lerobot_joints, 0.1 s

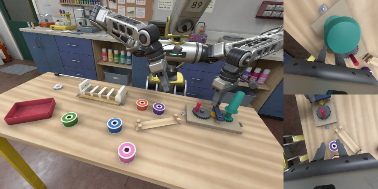R joints 134 37 -119 107 -44 58 -28, 410 -58 143, 6 44 -90, 99 -13 0, 36. L joints -49 136 57 116 115 -77 -85, 381 184 68, 0 0 -100, 57 -82 0, 26. Torso joints 240. Base. Camera 890 -120 411, -83 -7 -56, -12 99 5
{"right_j1.pos": 134.4, "right_j2.pos": 36.6, "right_j3.pos": -119.0, "right_j4.pos": 106.9, "right_j5.pos": -44.4, "right_j6.pos": 58.0, "right_j7.pos": -28.2, "right_grip.pos": 33, "left_j1.pos": -48.6, "left_j2.pos": 135.5, "left_j3.pos": 56.9, "left_j4.pos": 116.1, "left_j5.pos": 115.2, "left_j6.pos": -77.2, "left_j7.pos": -85.2, "left_grip.pos": 23, "t1.pos": 240.1, "forward.pos": 0.0, "left.pos": 0.0, "turn_left.pos": 0.0}

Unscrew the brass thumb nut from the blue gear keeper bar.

{"right_j1.pos": 134.3, "right_j2.pos": 36.6, "right_j3.pos": -119.1, "right_j4.pos": 107.0, "right_j5.pos": -44.6, "right_j6.pos": 57.8, "right_j7.pos": -28.2, "right_grip.pos": 33, "left_j1.pos": -46.4, "left_j2.pos": 136.8, "left_j3.pos": 53.9, "left_j4.pos": 116.0, "left_j5.pos": 116.7, "left_j6.pos": -75.1, "left_j7.pos": -58.2, "left_grip.pos": 0, "t1.pos": 241.5, "forward.pos": 0.0, "left.pos": 0.0, "turn_left.pos": 0.0}
